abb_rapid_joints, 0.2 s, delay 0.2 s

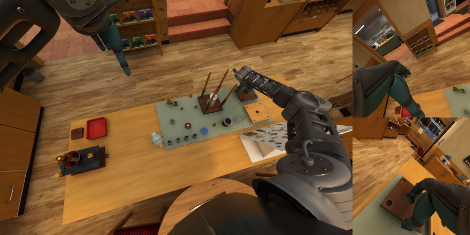R joints 30 66 -50 60 42 -77 105, 406 -731 59, -9 3 -100, -28 -96 0, 68, tips 15 5 124, 23 88 125, 7 89 125, -10 40 66. L joints 110 14 -77 89 73 -98 72, 531 -39 564, 0 0 -100, -100 0 0, 96, tips 15 12 123, 21 -106 124, 4 -106 125, -13 -107 122. Torso joints 497. Head -31 67. Camera 210 -30 797, 33 -20 -92, -52 -86 0
T_ROB_R: MoveAbsJ [30.3,66.0,-50.2,59.8,42.1,-76.8,105.1], vmax, fine, tool0;
T_ROB_R: g_MoveTo 68.3;
T_ROB_R: Set_thumb [14.9,5.0,124.2];
T_ROB_R: Set_index [23.5,87.9,125.1];
T_ROB_R: Set_middle [6.7,88.5,124.8];
T_ROB_R: Set_ring [-9.8,39.8,66.1];
T_ROB_L: MoveAbsJ [109.6,14.2,-77.1,89.1,72.8,-98.0,71.8], vmax, fine, tool0;
T_ROB_L: g_MoveTo 96.0;
T_ROB_L: Set_thumb [15.1,12.0,123.1];
T_ROB_L: Set_index [21.1,-105.7,124.2];
T_ROB_L: Set_middle [4.0,-106.2,125.3];
T_ROB_L: Set_ring [-12.5,-106.9,121.6];
Set_torso [496.9];
Set_head [-31.0,67.1];

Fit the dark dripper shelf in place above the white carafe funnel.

T_ROB_R: MoveAbsJ [29.8,65.2,-50.4,59.3,41.4,-75.8,106.1], vmax, fine, tool0;
T_ROB_R: Set_thumb [14.9,5.1,124.3];
T_ROB_R: Set_index [23.4,88.1,125.1];
T_ROB_R: Set_middle [6.7,88.7,124.9];
T_ROB_R: Set_ring [-9.8,40.3,65.6];
